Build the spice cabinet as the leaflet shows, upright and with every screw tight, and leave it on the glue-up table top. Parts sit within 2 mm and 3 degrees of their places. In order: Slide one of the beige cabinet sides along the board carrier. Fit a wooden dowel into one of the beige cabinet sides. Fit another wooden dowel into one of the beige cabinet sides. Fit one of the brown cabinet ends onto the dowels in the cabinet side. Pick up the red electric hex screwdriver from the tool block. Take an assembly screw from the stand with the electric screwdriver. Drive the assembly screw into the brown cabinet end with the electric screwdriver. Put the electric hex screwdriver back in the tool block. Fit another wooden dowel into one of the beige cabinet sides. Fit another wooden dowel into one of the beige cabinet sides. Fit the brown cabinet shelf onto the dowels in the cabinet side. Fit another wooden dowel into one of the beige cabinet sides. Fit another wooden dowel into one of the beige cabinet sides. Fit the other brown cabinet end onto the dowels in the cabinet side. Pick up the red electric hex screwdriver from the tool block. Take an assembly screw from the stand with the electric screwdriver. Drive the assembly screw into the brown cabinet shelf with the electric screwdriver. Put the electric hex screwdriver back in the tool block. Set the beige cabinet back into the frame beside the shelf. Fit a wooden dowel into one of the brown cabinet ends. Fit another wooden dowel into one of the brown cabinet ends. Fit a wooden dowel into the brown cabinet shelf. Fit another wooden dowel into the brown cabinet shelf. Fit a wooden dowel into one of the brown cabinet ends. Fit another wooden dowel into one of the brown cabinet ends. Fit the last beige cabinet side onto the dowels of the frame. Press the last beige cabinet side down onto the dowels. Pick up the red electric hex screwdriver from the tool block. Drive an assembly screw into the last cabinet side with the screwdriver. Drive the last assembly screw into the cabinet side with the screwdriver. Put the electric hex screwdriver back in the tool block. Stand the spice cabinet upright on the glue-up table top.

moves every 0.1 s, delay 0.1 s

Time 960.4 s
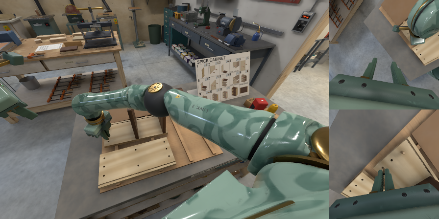C545 R431631333500600501523499597006e499555315 L396569318481592533577535447040e378530235 E470545

R500505498
R500505499
R500505499
R500505499
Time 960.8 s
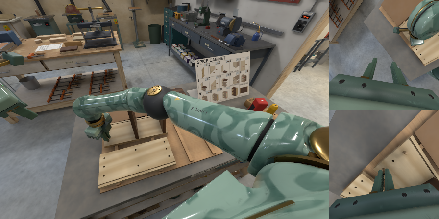C545 R431633333500600500523499597006e498557314 L396569318481592533577535447040e378530235 E470545

R500505500
R501506500
R501508500
R501509501
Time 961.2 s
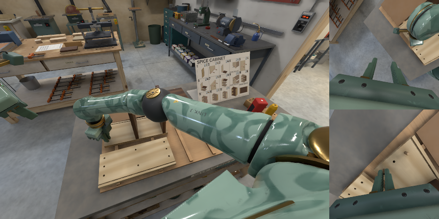C545 R431635333500600501523499597006e497558313 L396568318481592533577535447040e377530236 E470545

R501510501
R501511501
R501513501
R502513500
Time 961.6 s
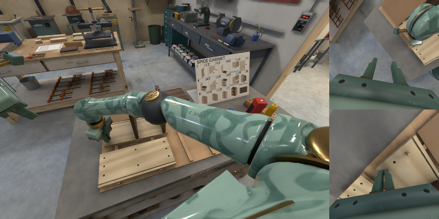C545 R430636333500600501523499597006e496559312 L396568319481592533577535447040e377530236 E470545

R500501501
hold
hold
hold
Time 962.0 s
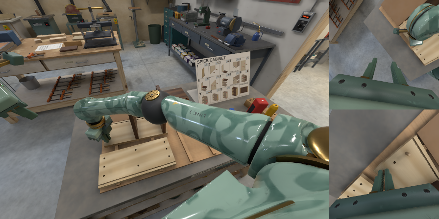C545 R431635333500600500523500597006e497559312 L396569318481593533577535447040e378530235 E470545

hold
hold
R500500500
hold
hold
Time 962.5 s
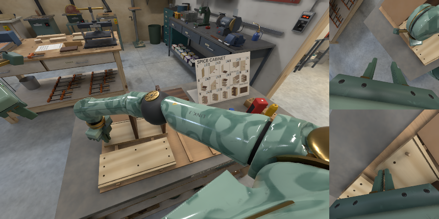C545 R430636333500600501523499597006e496559312 L396568318481592533577535447040e378530236 E470545

hold
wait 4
R500500500500500500512
hold
hold
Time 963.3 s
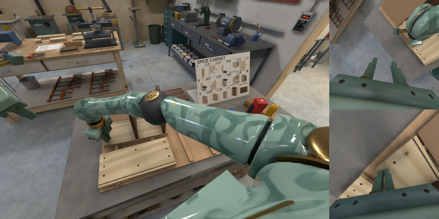C545 R430636333500600500523499597018e496559312 L396568318481592533577535447040e378530236 E470545

hold
hold
R501493499
R502485499501499500500
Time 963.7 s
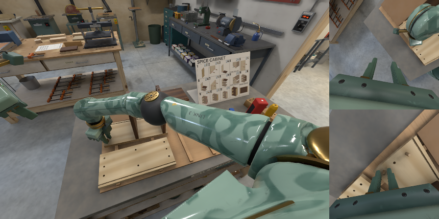C545 R430635333500600500523499597018e497558312 L396569318481592533577535447040e378530236 E470545

R505471503502499500500
R509459506503499501500
R512450510505498501500
R515447512506497502540e524461524
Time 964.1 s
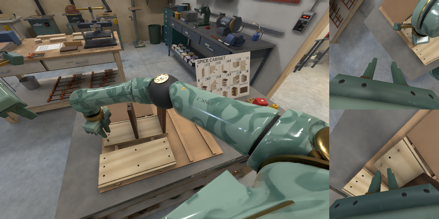C545 R434619335499600506521494598018e505547322 L396569318481592533577535447040e378530235 E470545

R516447513507497502540
R517447513507497502540
R517445514507497501540
R516446514506497501540
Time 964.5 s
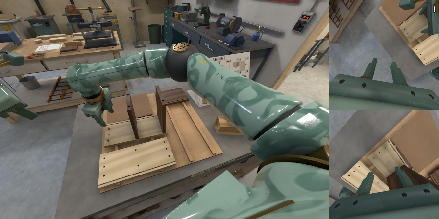C545 R441597341496599516517485597090e515532329 L396569318481592533577535447040e378530235 E470545

R517445514507497502520
R518447515508497502500
R522449518510496502500
R526453521511496502500
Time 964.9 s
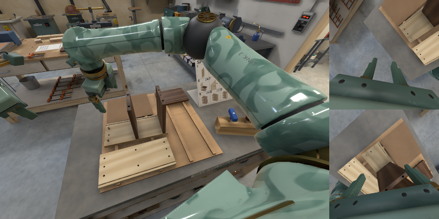C545 R448575348491596528513473595110e527519332 L396569318481592533577535447040e378530236 E470545

R531459525513496501500
R535466529516495501500
R540474532518494501500e546491505
R543481535519494501500e550496504
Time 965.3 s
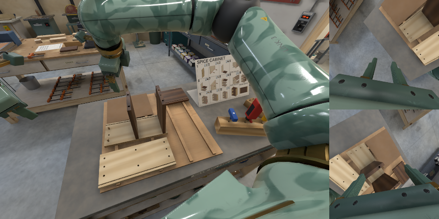C545 R463560360486586548507452588110e544512334 L396569318481592533577535447040e378530236 E470545

R544488536520495501500e551506504
R544494536520495501500e551514503
R544501535520495501500
R544507535520495501500
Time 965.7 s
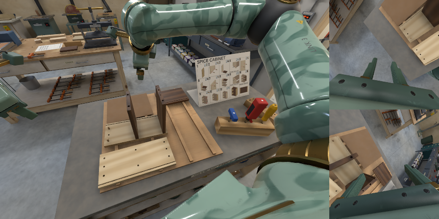C545 R482556376480568570501429570110e566517335 L396569318481592533577535447040e378530235 E470545

R542516532519495501500
R539523530518496500500
R535531527517497500500
R530537523515497500500
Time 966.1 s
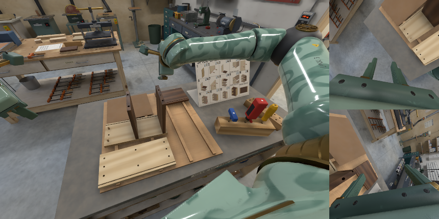C545 R498566389474548584498413550110e584530332 L396569318481592533577535447040e377530235 E470545

R526543519513498499500
R522546516511499499500e510522496
R519548514509499500500
R518548513508499500500
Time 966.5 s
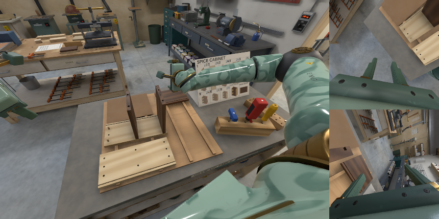C545 R508585396472534590496406535110e590541330 L396568318481592533577535447040e378530235 E470545

R518548513508499499500
R518549513509499499500
R517549512509499499500e490526501
R517549512508499499500e487526501
